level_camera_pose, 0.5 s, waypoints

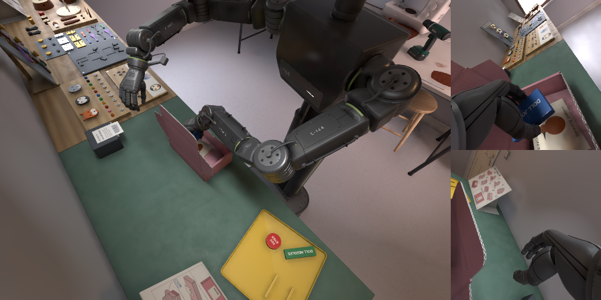R -275 547 554, -5 98 -17, -27 -17 -95, 31, tips 12 17 105, 18 61 105, 4 60 105, -10 61 102, -23 63 91. L -106 736 577, 0 100 0, 92 0 -39, 48, tips 13 -10 104, 18 -70 105, 4 -71 105, -10 -71 102, -23 -66 92. Base. Camera 1629, 3 83 56, 100 -4 0
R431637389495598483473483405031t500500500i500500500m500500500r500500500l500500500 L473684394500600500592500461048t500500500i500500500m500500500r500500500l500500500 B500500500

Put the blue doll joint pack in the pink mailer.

R431637389495599483473483405031i500500499l500501500 L473696395500600500592500462033t500489499i500507500m500503499r500501500
